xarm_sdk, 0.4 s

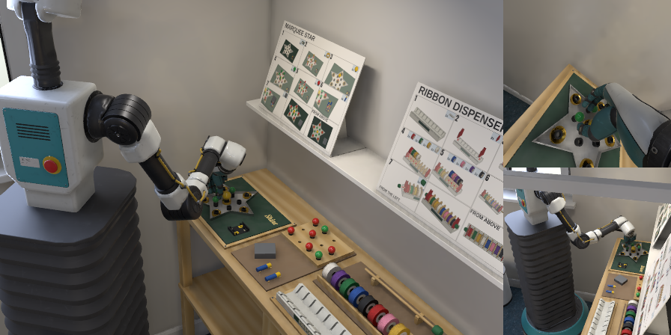R 503 -264 68, 0 -1 -100, 74 68 -1, 33, tips 15 23 124, 23 71 125, 7 70 125, -10 41 65, -22 40 57. Base. Camera -1188 -743 1160, 85 18 -49, 21 -98 1
arm.set_servo_cartesian([502.6, -264.2, 67.7, -179.7, 0.6, 132.6])
arm.set_gripper_position(288)
arm.move_thumb(14.6, 22.9, 124.2)
arm.move_index(23.5, 70.6, 125.1)
arm.move_middle(6.6, 70.4, 125.0)
arm.move_ring(-10.0, 40.6, 64.7)
arm.move_little(-22.0, 39.8, 57.3)
base.move(0.0, 0.0, 0.0)

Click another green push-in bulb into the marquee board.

arm.set_servo_cartesian([467.0, -327.0, 88.6, -179.6, 0.6, 127.6])
arm.move_thumb(14.8, 22.2, 124.2)
arm.move_index(23.5, 70.6, 125.0)
arm.move_middle(6.6, 70.3, 124.9)
arm.move_ring(-10.0, 40.7, 65.7)
arm.move_little(-21.4, 38.7, 59.5)
base.move(0.1, -0.1, 0.0)
